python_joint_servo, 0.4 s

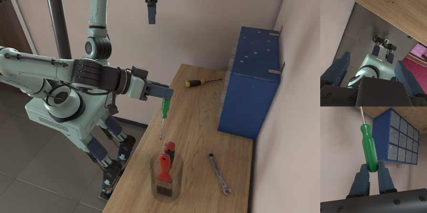R joints -68 -22 -58 104 5 32 -68, 426 -219 340, 72 53 -45, -67 69 -25, 21. L joints -29 -16 -4 93 -23 103 37, 212 236 359, 0 0 -100, 32 -95 0, 94. Torso joints 291. Camera 588 -718 761, -25 69 -67, 94 33 -1
right.servo_j([-1.182, -0.375, -1.014, 1.808, 0.088, 0.558, -1.187])
right.gripper.move(0.021)
left.servo_j([-0.500, -0.280, -0.072, 1.625, -0.408, 1.794, 0.637])
left.gripper.move(0.094)
torso.move(0.291)

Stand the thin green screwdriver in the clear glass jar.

right.servo_j([-1.251, -0.573, -1.059, 1.701, 0.159, 0.624, -1.223])
right.gripper.move(0.000)
